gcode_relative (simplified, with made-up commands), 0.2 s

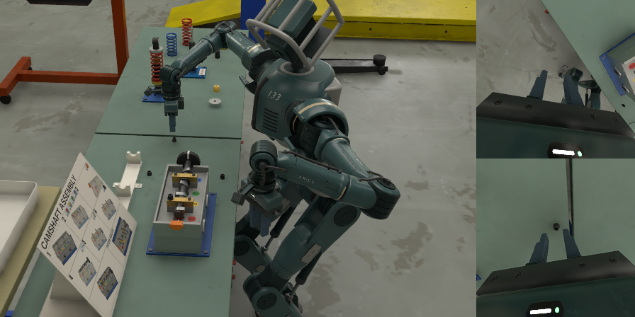R 339 -386 67, -1 0 -100, -25 -97 0, 29. L 298 451 242, 0 0 -100, 30 -96 0, 33. Base. Camera 728 1570 1229, -26 -79 -55, -95 30 2

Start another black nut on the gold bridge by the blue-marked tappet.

T1 G91 G1 X-0.4 Y-0.3 Z-13.9
